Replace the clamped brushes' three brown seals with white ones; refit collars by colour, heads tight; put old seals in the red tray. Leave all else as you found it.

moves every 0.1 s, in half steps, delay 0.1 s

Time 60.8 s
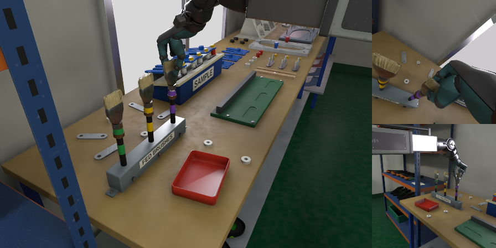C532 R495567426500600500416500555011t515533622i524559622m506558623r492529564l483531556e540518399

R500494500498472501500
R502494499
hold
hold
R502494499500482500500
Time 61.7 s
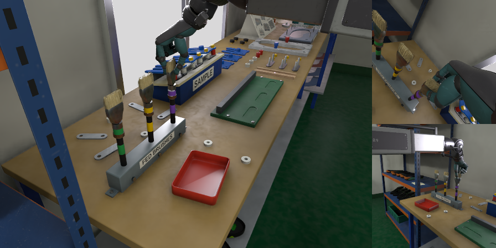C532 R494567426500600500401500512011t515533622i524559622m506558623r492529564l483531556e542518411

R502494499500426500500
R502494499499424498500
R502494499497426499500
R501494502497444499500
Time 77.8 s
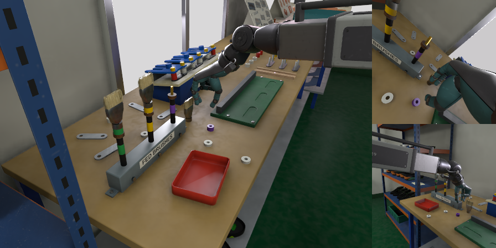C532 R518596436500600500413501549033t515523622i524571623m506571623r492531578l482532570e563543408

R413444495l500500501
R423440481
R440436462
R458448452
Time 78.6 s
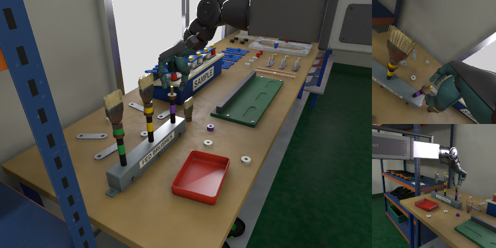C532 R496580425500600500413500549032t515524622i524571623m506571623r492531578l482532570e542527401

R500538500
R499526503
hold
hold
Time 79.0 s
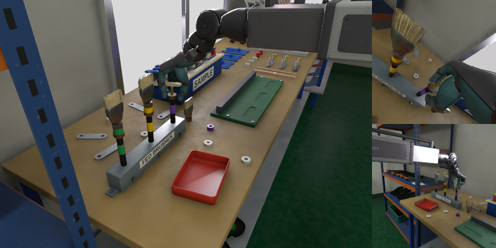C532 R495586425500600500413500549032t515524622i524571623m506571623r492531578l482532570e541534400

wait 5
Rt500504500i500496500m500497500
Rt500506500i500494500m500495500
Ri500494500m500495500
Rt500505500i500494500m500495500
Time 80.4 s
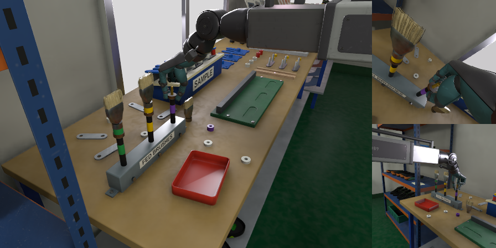C532 R495586425500600500413500549019t515531622i524565623m506565623r492531578l482532570e541534400

Rt503525489i497483496m499486494r500499496
Rr500499496l502499496
Rt504525489r500499496l501499496
Rr500499496l501499496
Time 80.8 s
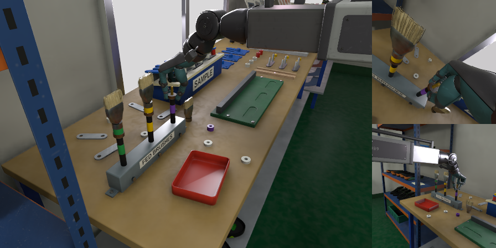C532 R495586425500600500413500549016t514532622i523564623m505563622r492530573l483531565e541534400

Rr500499496l501499496
Rr500499496l501500497
R503498501r500499496l501500497
R503494501r500499496
R500488500
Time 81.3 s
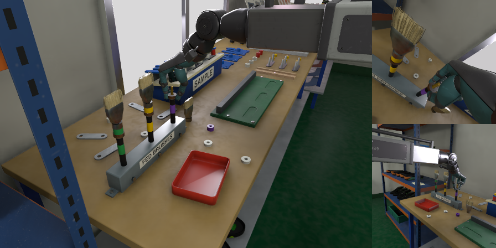C532 R495586425500600500413500549016t514532622i523564623m505563622r492528568l484530559e542534400

R500482500r500500497l500501499
R500476500
R501474502
R501478502r499501498l500501499
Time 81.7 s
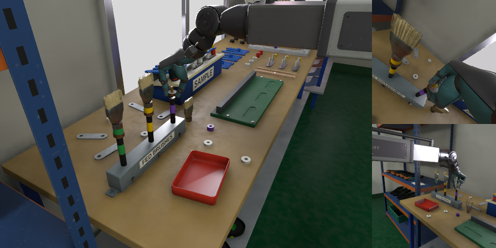C532 R495584425500600500413501549016t514532622i523564623m505563622r492528566l483531557e541532400

hold
R500490500
Rm500489496r500500498
hold
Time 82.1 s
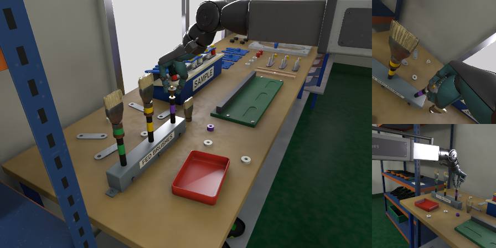C532 R495581425500600500413500549016t514532622i523564623m505563622r492529565l483531556e541529400

hold
hold
hold
hold
R501490502
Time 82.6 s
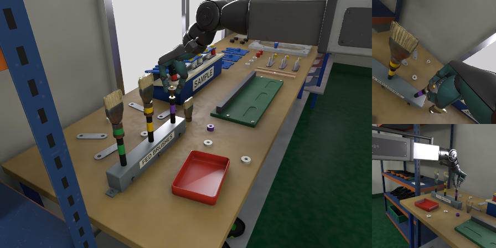C532 R495581425500600500413500549016t514532622i523563623m505563623r492529564l483531556e541529400

R501484502
R500480500
R500480500
R500478500
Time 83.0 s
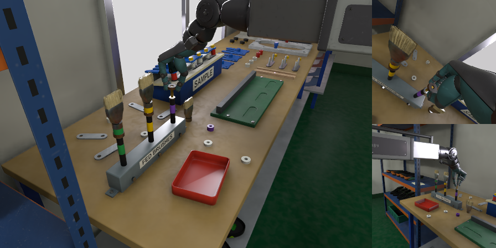C532 R495579425500600500413500549016t514532622i523563623m505563623r492529564l483531556e542528400

R503480501500502500500
R511482496500508500500
R521482488500514500500
R538490474500520500500
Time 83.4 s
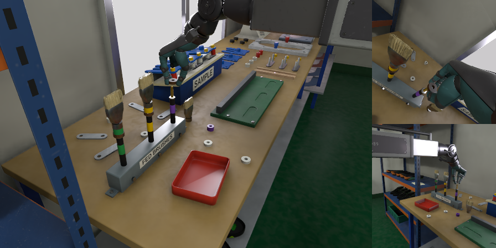C532 R497574424500600500415500552016t514532622i523563623m505562623r492529564l483531556e542524399

R550508459500528500500t504522491i499486497m500491496
R550524445500534500500t504518493i499489497m501493497
R542532438500536500500t504521492i498487497m500492497
R534538438499536498500t504524490i497486497m500491496
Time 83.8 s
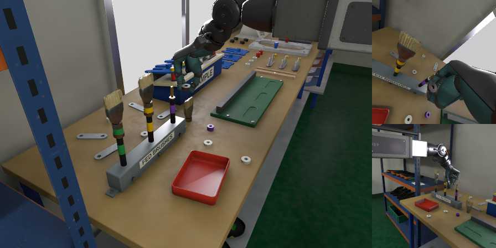C532 R507577413499600500429499571016t514532622i524563623m506562623r492529564l483531556e551527383

R530540438499538498500t504526488i497485496m500489495
R525540438499538498500i498485496
R524538439500538500500
R523540442500538500500
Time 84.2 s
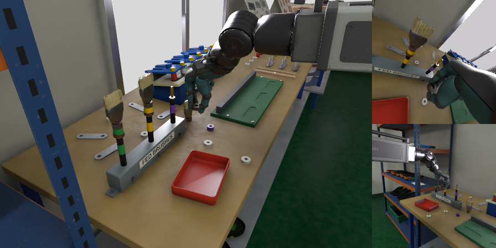C532 R513586400499600500451499587016t514532622i524563623m507562622r492529564l483531556e553533367

R521540443499538498500
R521542443499538498500
R521544443499538498500
R519550444497538499500
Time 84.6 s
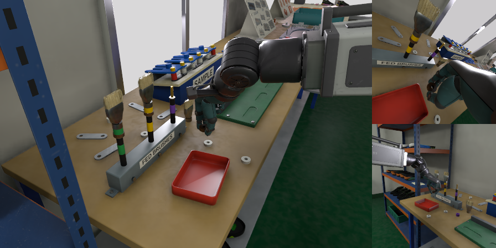C532 R517593389500600501473499596015t514532621i525563623m507562622r492529564l483531556e552538357

R517556447497538499500
R514564456500536500500
R511570466500534500500
R507566483497530499500
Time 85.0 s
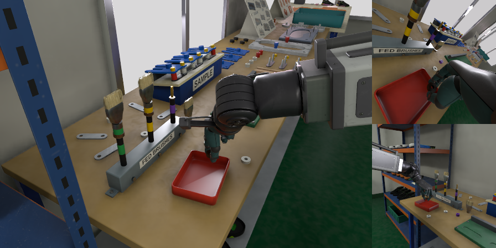C532 R521606379499600501499499600015t514532621i525563623m507562622r492529564l483531556e549547346

R502558495497524499500
R499544503499518498500t505526489
R499532503499512498500t505522491i497487497m499491496
R499516503t505518493i498489497m499494497
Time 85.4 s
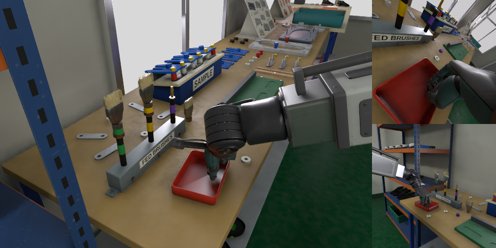C532 R521617377500600501515499599016t515532622i525563623m507562622r492529564l483531556e545557344

R501506502
hold
Rt503519493
Rt502515495i498492498m500496499
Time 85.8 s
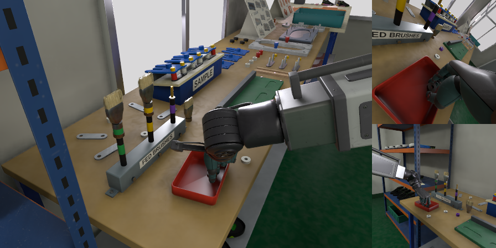C532 R522618377500600500517500599016t516531622i525563623m506562622r492529564l483531556e544559345

Rt501505499i499497500m500499500r500500499
Rt500499500i500501500m500501500r500500501
Rr499500500
Ri500501500m500501499r500500499
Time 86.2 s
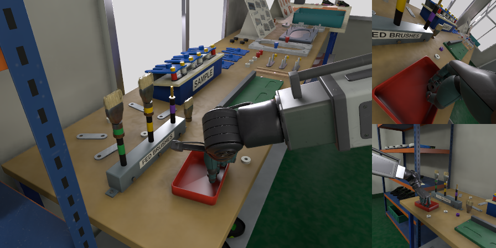C532 R522618377500600500517500599019t516530622i525565623m506563622r492529565l483531556e544559345

Rt500499500m500501500r500500499
Rt500497500i500503500m500503500r500500501l500500501
Rt500495500i500505500m500504500r500500501
Rt500495500m500503500
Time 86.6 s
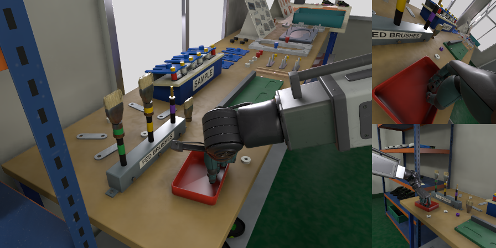C532 R522618377500600500517500599024t516528622i525568624m506566622r492528565l483531557e544559345

Rt500496500i500502500m500501500
R499496503t500497500m500499500r500500499
R499478503i500499500
R499460503t500501500m500500501r500500503l500500502
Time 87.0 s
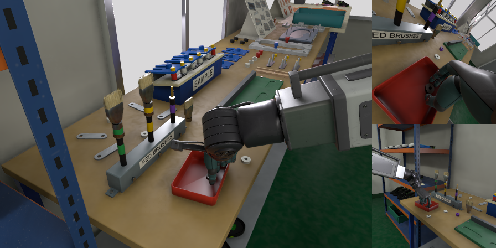C532 R521616377500600500517500599030t516523622i525570624m506567622r492528565l483531557e544558345

R499450503t500502500m500501500r499501506l500499506
R499450503t500503500i499499499m500502500l500500510
R501458502r499502507l500501509
R500470500i499500500m500501501r500502506
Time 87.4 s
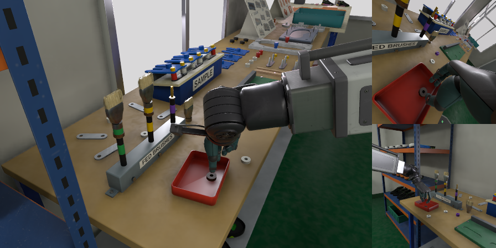C532 R522606377500600500517500599027t516526622i524568623m506568622r491530573l482531565e544549345

R498484501r500501503l500501505
Rt499500500r500501502
hold
Rr500500501l500501502
hold
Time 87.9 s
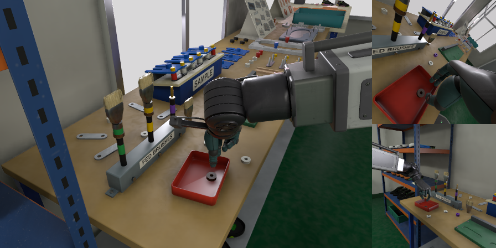C532 R521604377500600500517500599027t515526622i524569623m506569623r491531578l482532570e544548345

Rt500496501i500505500m500497498
Rt500485503i498517500m499488493
Rt500473502i497527498m499478481
Rt500470499i493528495m500474471
Rt500477497
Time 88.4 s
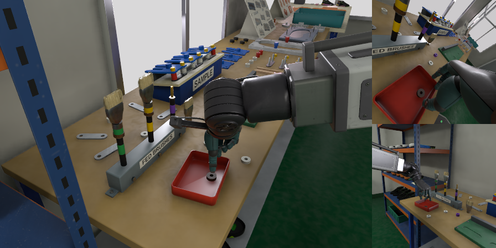C532 R521604377500600500517500599053t515502624i520594622m505546605r491531579l482532570e544548345

Rt500488498m501490482
Ri498503499
hold
R500498504500498500500t500502500i499498501
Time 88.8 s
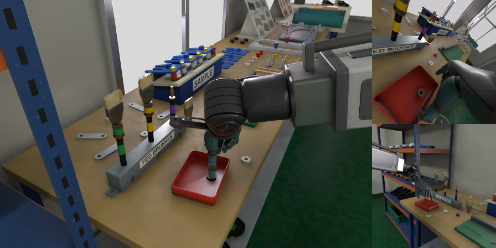C532 R521604377500600500517500599065t515490622i516603619m506537588r491531579l482532570e544548345

R493484513500492500500t500506500i500495502
R486466524500482500500t500509500i500492502
R479450532499472498500t500510500i500491503
R476438539500466496500t500509499i499491500
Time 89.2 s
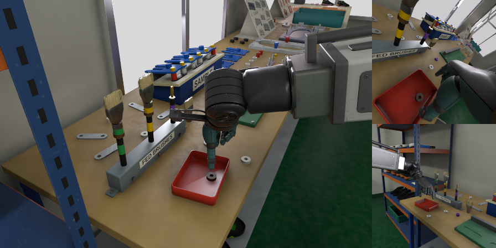C532 R520599380500600500508500600054t515497622i516597621m506537587r491531579l482532570e545545346

R473434542501462497500t500510492i500491495
R473436542501460497500t500511487i500491489
R472442540501460497500t500509487i501491486
R469446540503460496500t501509491i501490489
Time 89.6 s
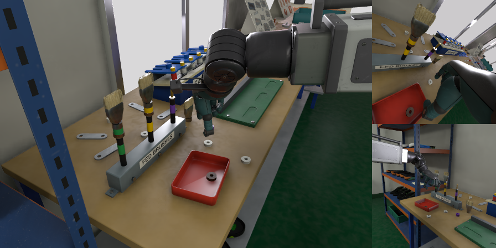C532 R513585389504600500477500597032t515512611i515583612m506537587r491531579l482532570e546532355

R467448539504462498500t501509494i501490494
R464450538502462499500t501505497i501496497
R462454539502460499500t501504498i501498499
R462458539504460498500t500501500i500498499
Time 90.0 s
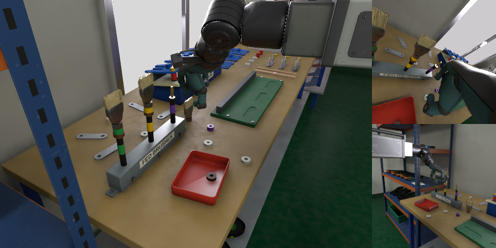C532 R507575396505600503454500589020t517520605i517575605m506536587r491531579l482532570e545525361

R462460539504460498500t500504499i500494498m500499498r500499498l501500499
R462460539503460496500t500501499i500499500m500500499r500500499l500500501
R461462537502460499500t500503499i500497499l500500501
R458464536502462499500t500500499i500501501m500501501
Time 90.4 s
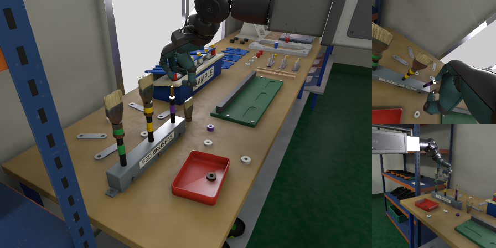C532 R499567404506600507431500572016t517523604i517572605m506536586r491531578l482532570e541518371

R458466536504462498500
R458466536504460498500t500499500m500500501
R458468536503460501500
R458470539503460501500
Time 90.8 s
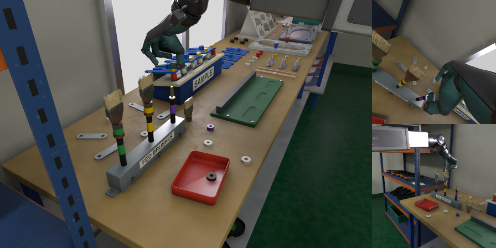C532 R490558412505599510411499547017t517523604i517573605m506536587r491531578l482532570e535511385

R456478540504462500500
R453484539504462500500
R453498539503460501500
R456512540503460501500
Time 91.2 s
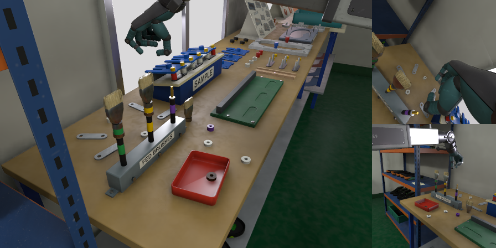C532 R481555419502599514403499524017t517523604i517573605m506536587r491531578l482532570e530508394

R462530535503460501500
R468544529504462500500
R477556520505462502500
R484560516504460503500
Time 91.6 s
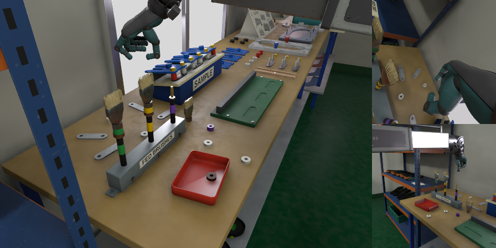C532 R473562426498599517400499495017t517523604i517573605m506536587r491531578l482532570e523512407

R491564512503460501500
R495566507503460501500
R497568504504462503500
R499568503504462503500
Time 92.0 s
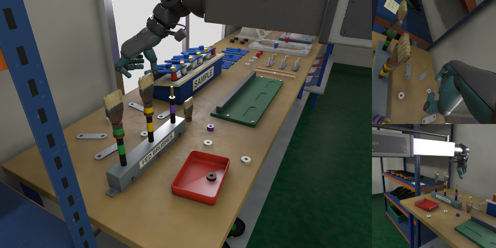C532 R471577427492598518407499464017t517523604i517573605m506536587r491531578l482532570e520527417

R501570502503460501500
R501572502501460502500
R501574502502460504500
R502574504502462504500
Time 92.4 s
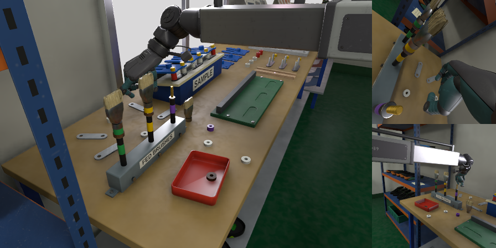C532 R471590427486598517419498442017t517523604i517573605m506536587r491531578l482532570e518537422

R502576504504462503500
R501580502503462501500
R498574501501464502500
R499566503501468502500
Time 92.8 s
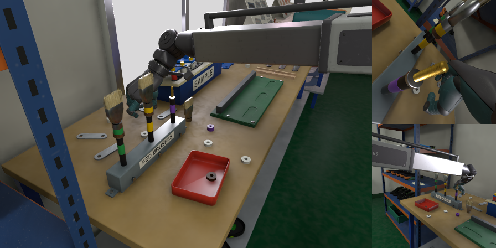C532 R471606427480597514438498422017t517523604i517573605m506536587r491531578l482532570e515551428

R501552502501476502500
R501538502501484502500
R501520502500492500500
hold
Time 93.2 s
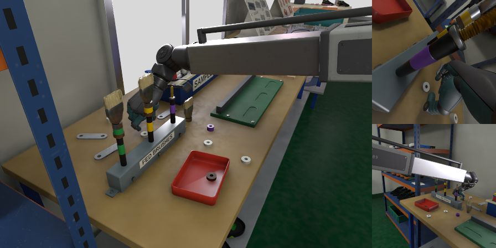C532 R471617428476597511451498413017t517523604i517573605m506536587r491531578l482532570e512561432

hold
R500500500
R500500500
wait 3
R500508500
R500516500
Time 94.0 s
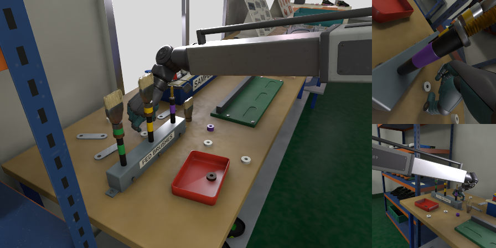C532 R471617428477597511451498413017t517523604i517573605m506536587r491531578l482532570e512562432

R500522500
R500522500
R500518500
R500514500
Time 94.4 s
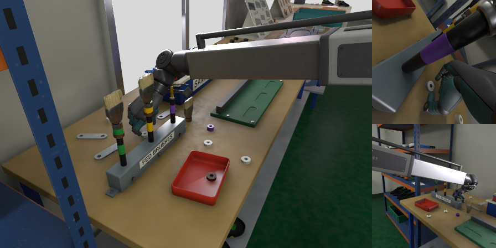C532 R471621428477597511451498413017t517523604i517573605m506536587r491531578l482532570e512565432

R501512502
R501508502
R501504502
hold
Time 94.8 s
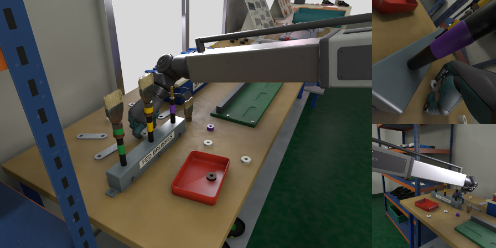C532 R471623428477597511451498413017t517523604i517573605m506536587r491531578l482532570e512568433

hold
R500504500
hold
R500506500
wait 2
R501504502t501501500i500499501
Rt501505500i500496501
hold
Rt500504500
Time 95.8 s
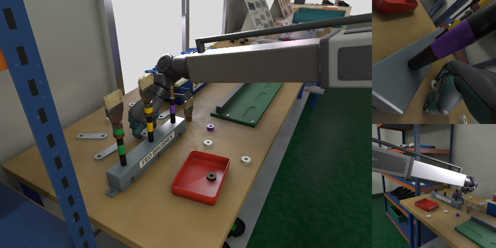C532 R471623427477597511451498413015t517524604i517572605m506536587r491531578l482532570e512568433

Rt500503500i501495500
hold
Rt500502500
Rt500502500i501495500
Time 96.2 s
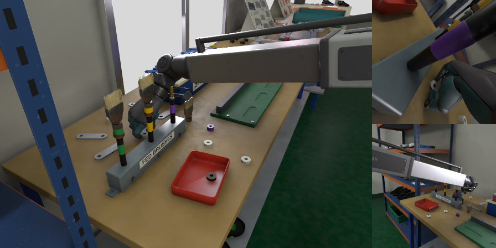C532 R471623427477597511451498413010t517529604i517571606m506536587r491531578l482532570e512568432

Rt500502500
Ri501495499
Rt500502500i501494499
hold
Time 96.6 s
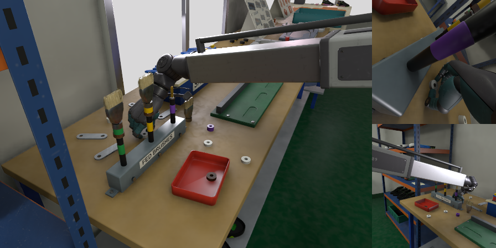C532 R471623427477597511451498413006t517531604i517569605m506536587r491531578l482532570e512568432

Rt500498499i500498499
Rt501500499i501497499m500499497r500499496l501500498
Rm500498496l501499496
Rm500498496r500499496
